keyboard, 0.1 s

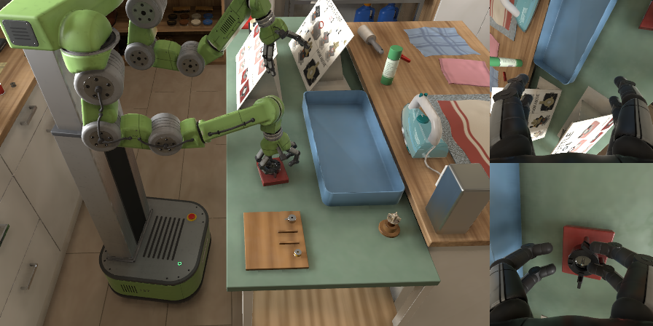R 120 971 922, 20 98 4, -94 20 -29, 49, tips 18 -33 131, 18 33 131, -18 32 131, -18 -32 131. L 149 738 1218, 50 87 -1, -78 45 -44, 126, tips 18 74 147, 18 -74 147, -18 -74 147, -18 74 147. Camera 1026, 0 72 69, 100 0 0

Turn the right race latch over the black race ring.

R> w3 x1
